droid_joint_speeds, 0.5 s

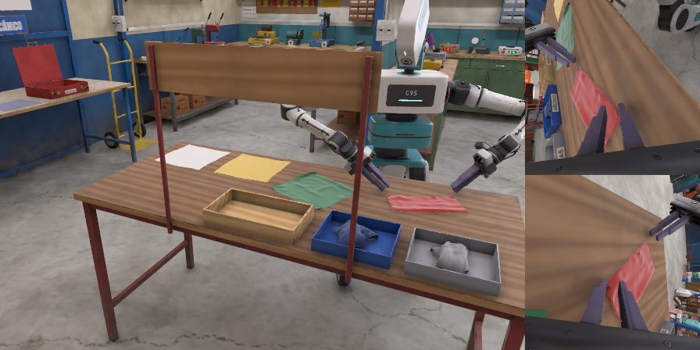R joints 63 69 -83 112 112 -37 -122, 443 -140 840, 21 74 -64, 48 49 72, 22. L joints 64 69 -85 113 113 -36 -122, 439 139 840, 21 -74 -64, -50 48 -72, 22. Torso joints 312. Base. Camera 1974 -534 1523, -92 -6 -39, -6 100 0

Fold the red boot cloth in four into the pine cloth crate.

[0.36, 0.06, -0.17, 0.49, -1.04, -0.06, 0.99, 0.73, 0.28, 0.24, -0.02, 0.31, -0.54, -0.19, 1.02, 0.76, 0.000, 0.000, 0.000, 0.000]
